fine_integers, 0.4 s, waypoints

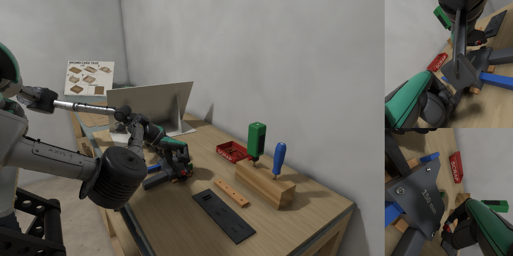R 514 -60 56, 0 -63 -77, 100 0 0, 4, tips 15 33 124, 16 58 126, 7 45 63, -10 42 56, -22 41 51. L 519 132 42, 21 -16 -96, -76 60 -27, 0, tips 21 -44 80, 19 -40 121, 7 -43 74, -10 -40 66, -23 -38 59. Base. Camera 190 -629 508, 49 77 -40, 84 -53 0
51359,-5986,5587,18282,18209,-6486,388,1481,3266,12412,1641,5808,12633,653,4500,6296,-1021,4203,5618,-2168,4115,5095,51892,13200,4165,-13072,26998,-3648,0,2129,-4375,8035,1864,-4030,12085,653,-4335,7447,-1026,-4020,6622,-2271,-3842,5945,0,0,0

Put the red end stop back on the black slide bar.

51304,-6031,6655,18281,18203,-6503,0,1781,4467,12112,1814,4511,12206,651,4506,6293,-1021,4303,5518,-2168,4215,5095,51886,13200,4120,-13070,26997,-3648,0,2124,-4366,8090,1840,-3937,12052,655,-4334,7437,-1040,-4018,6591,-2269,-3843,5937,-10,13,2
